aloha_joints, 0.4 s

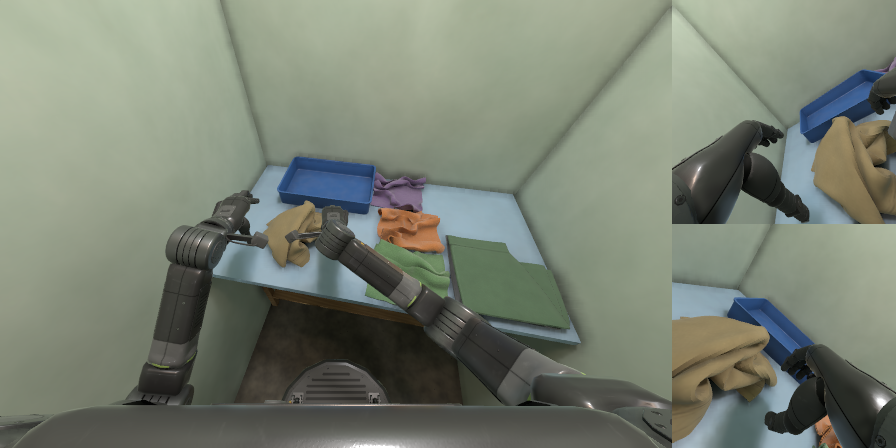R joints 32 6 -54 93 -14 -75 56, 518 23 103, 29 1 -96, 96 2 29, 65, tips 15 7 124, 21 86 125, 4 88 125, -12 87 122, -27 88 109. L joints 6 17 -5 130 6 -72 15, 466 230 202, 42 0 -91, -91 0 -42, 96, tips 15 12 123, 21 -106 124, 4 -106 125, -13 -107 122, -28 -104 102. Torso joints 378. Base. Head 0 50. Camera 69 1 665, 64 0 -77, 0 -100 0
[0.101, 0.298, -0.088, 2.262, 0.098, -1.252, 0.266, 1.00, 0.015, 0.012, 0.123, 0.021, -0.106, 0.124, 0.004, -0.106, 0.125, -0.013, -0.107, 0.122, -0.028, -0.104, 0.102, 0.565, 0.102, -0.941, 1.624, -0.243, -1.308, 0.970, 0.67, 0.015, 0.007, 0.124, 0.021, 0.086, 0.125, 0.004, 0.088, 0.125, -0.012, 0.087, 0.122, -0.027, 0.088, 0.109, 0.378, 0.000, 0.000, 0.000, 0.002, 0.873]

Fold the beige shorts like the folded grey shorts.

[0.101, 0.298, -0.088, 2.262, 0.098, -1.252, 0.266, 1.00, 0.015, 0.012, 0.123, 0.021, -0.106, 0.124, 0.004, -0.106, 0.125, -0.013, -0.107, 0.122, -0.028, -0.104, 0.102, 0.547, 0.057, -0.960, 1.515, -0.352, -1.248, 1.058, 0.56, 0.015, 0.014, 0.124, 0.021, 0.081, 0.125, 0.004, 0.084, 0.125, -0.012, 0.079, 0.122, -0.027, 0.080, 0.110, 0.378, 0.000, 0.000, 0.000, 0.004, 0.873]
